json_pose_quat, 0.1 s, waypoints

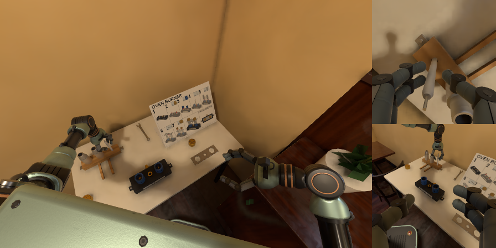R 333 -73 401, 12 88 -46, 99 -7 11, 56, tips 0 -37 146, 12 36 146, -12 35 147. L 449 560 99, 8 -1 -100, -100 -1 -8, 22, tips 0 20 145, 12 -19 147, -12 -19 147. Base. Head 12 53. Camera 125 17 884, 59 13 -80, 22 -98 0
{"right": {"position": [0.333, -0.073, 0.401], "rotation": [0.318, -0.605, -0.602, -0.413], "gripper": 0.056, "thumb": [0.000, -0.037, 0.146], "index": [0.012, 0.036, 0.146], "middle": [-0.012, 0.035, 0.147]}, "left": {"position": [0.449, 0.560, 0.099], "rotation": [0.024, -0.711, 0.703, -0.030], "gripper": 0.022, "thumb": [0.000, 0.020, 0.145], "index": [0.012, -0.019, 0.147], "middle": [-0.012, -0.019, 0.147]}, "base": [0.000, 0.000, 0.000], "head": [0.218, 0.925]}

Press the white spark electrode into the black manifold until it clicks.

{"right": {"rotation": [0.317, -0.606, -0.603, -0.411], "thumb": [0.000, -0.038, 0.146], "index": [0.012, 0.035, 0.147], "middle": [-0.012, 0.036, 0.147]}, "left": {"position": [0.449, 0.560, 0.091], "rotation": [0.025, -0.711, 0.702, -0.030], "thumb": [0.000, 0.021, 0.145]}, "base": [0.000, 0.000, -0.001], "head": [0.217, 0.925]}
